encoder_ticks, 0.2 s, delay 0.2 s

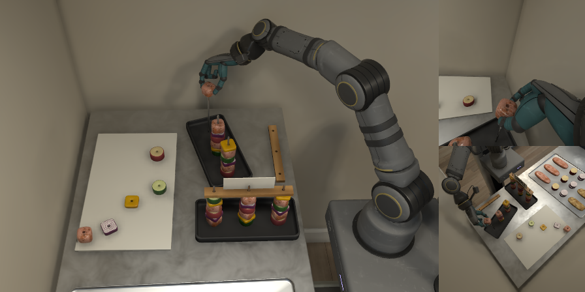R joints 50 33 -7 74 51 52 -32, 479 -374 181, 31 39 -87, 79 -61 0, 18, tips 13 18 104, 13 59 105, 5 38 53. Torso joints 532. Base. Camera 492 614 1055, -3 -66 -75, -100 3 1
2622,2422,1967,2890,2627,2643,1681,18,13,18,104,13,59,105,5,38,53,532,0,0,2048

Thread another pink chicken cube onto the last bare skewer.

2623,2427,1972,2903,2635,2630,1667,2,16,32,101,15,46,102,5,38,53,532,0,0,2048
